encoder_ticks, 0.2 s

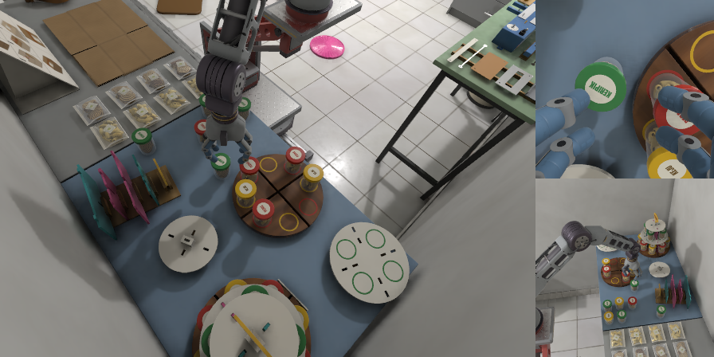R joints 64 53 80 0 47 -110, 547 -602 904, 1 -1 -100, 70 72 0, 54, tips 18 -35 146, 18 35 146, -18 34 146, -18 -34 146. Torso joints 471. Base. Camera 914 -846 1543, -33 37 -87, 67 74 7
2776,2645,2953,2052,2584,795,54,18,-35,146,18,35,146,-18,34,146,-18,-34,146,471,0,0,2048

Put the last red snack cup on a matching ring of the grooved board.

2821,2617,3029,2050,2540,786,54,18,-35,146,18,35,147,-18,34,146,-18,-35,146,471,0,0,2048
